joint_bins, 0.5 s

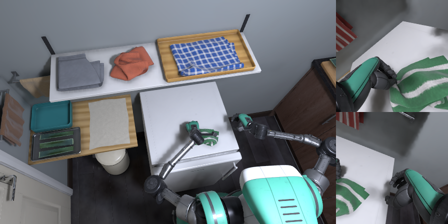R joints 99 59 -95 126 46 -66 92, 510 -116 118, 15 26 -96, 98 -16 11, 35, tips 15 22 124, 21 72 125, 4 72 125, -13 73 122, -27 74 110. L joints 56 43 -59 110 33 -71 55, 545 104 22, 5 -9 -99, -99 10 -6, 0, tips 15 -38 125, 21 -53 126, 4 -53 126, -12 -47 122, -28 -49 109. Torso joints 236. Base. Camera 19 432 1360, 45 -13 -88, -19 -98 4

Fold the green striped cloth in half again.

128 128 128 129 128 128 128 93 128 128 128 128 128 128 128 128 128 128 128 128 128 128 128 134 128 132 131 135 120 125 0 128 128 128 128 128 128 128 128 128 128 128 128 128 128 128 128 128 128 128
